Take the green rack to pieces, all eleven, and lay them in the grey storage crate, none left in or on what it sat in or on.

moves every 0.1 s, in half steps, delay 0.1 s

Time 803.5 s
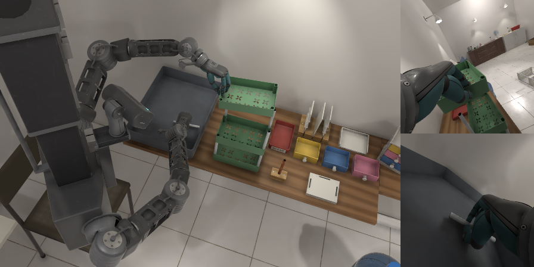C552 R502873552510592539527460588001t517534606i518556609m507545563r490543555e493821423 L535782522528590467413538529000t515459624i522447626m505448625r488451621e414768552

Rt500492500i499510499m500499504r500498503
Rt501496500i499508499m500498507r500499505
Rt500499500m500498507r500499505
Rt501502500m500500506r500499506
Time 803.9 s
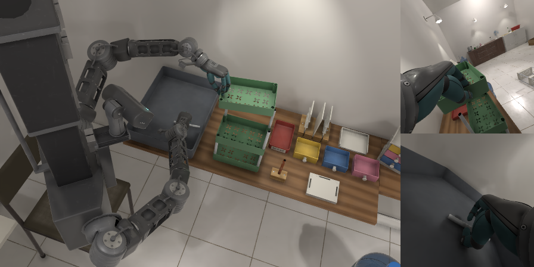C552 R502873552510591539527460588012t517527606i518565608m507544566r490542558e493821423 L535782522528590467413538529000t515459624i521447626m505448625r488451621e414768552

Rm500501505r500499505
Rr500499505
hold
hold
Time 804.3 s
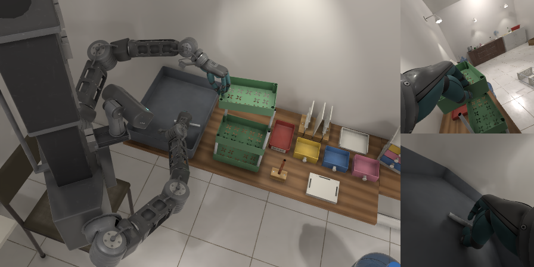C552 R502873552510591539527460588011t518529606i518566607m507544574r490541565e493821423 L535782522528590467413538529000t515459624i521447626m505448625r488451621e414768552

hold
R499488499t500498500i500501500
R497470494
R496446487
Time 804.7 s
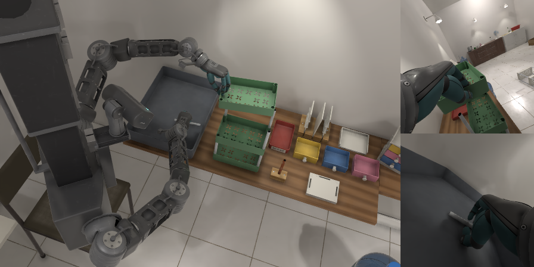C552 R502871552510591539527460588012t518528606i518566607m507544574r490541566e495820423 L535782522528590467413538529000t515459624i521447626m505448625r488451621e414768552

R496428479
R495422466e548464466
R496428453e553466457
R499442436501500499500e556480442
